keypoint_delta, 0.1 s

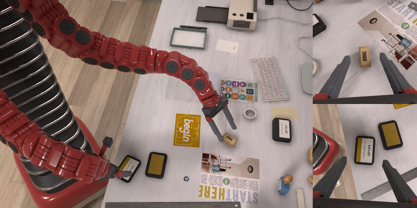R -178 1054 516, 23 88 41, 87 0 -49, 80. L 220 1097 675, 45 77 -46, -71 0 -70, 66. Camera 1150, -3 80 60, 100 4 0

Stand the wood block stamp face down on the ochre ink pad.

R500500500497500502505500498 L506526495506500506494499496
